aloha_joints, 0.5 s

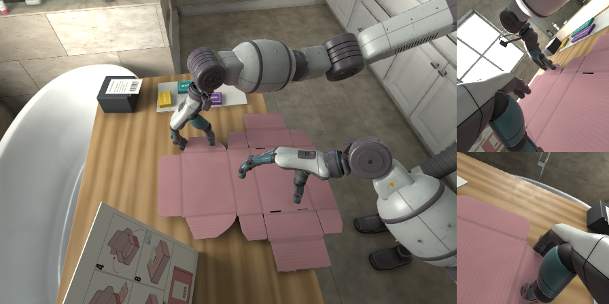R joints 76 11 -27 58 25 -86 29, 929 -144 38, -29 17 -94, 94 -17 -31, 61, tips 22 17 153, 30 98 155, 6 98 155. L joints 53 30 -45 114 6 -64 24, 750 54 74, 47 10 -88, -80 46 -37, 119, tips 22 25 145, 30 -137 150, 6 -137 151. Torso joints 493. Base. Camera 897 404 723, -7 -59 -81, -99 14 -2
[0.923, 0.532, -0.778, 1.997, 0.107, -1.122, 0.413, 1.00, 0.022, 0.025, 0.145, 0.030, -0.137, 0.150, 0.006, -0.137, 0.151, 1.323, 0.191, -0.463, 1.004, 0.441, -1.505, 0.506, 0.51, 0.022, 0.017, 0.153, 0.030, 0.098, 0.155, 0.006, 0.098, 0.155, 0.493, 0.000, 0.000, 0.000]

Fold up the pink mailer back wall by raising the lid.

[0.985, 0.673, -0.895, 2.015, 0.238, -0.915, 0.142, 1.00, 0.022, 0.015, 0.151, 0.030, -0.128, 0.154, 0.006, -0.130, 0.154, 1.322, 0.191, -0.463, 1.003, 0.441, -1.503, 0.505, 0.51, 0.022, 0.017, 0.153, 0.030, 0.098, 0.155, 0.006, 0.098, 0.155, 0.494, 0.000, 0.000, 0.000]
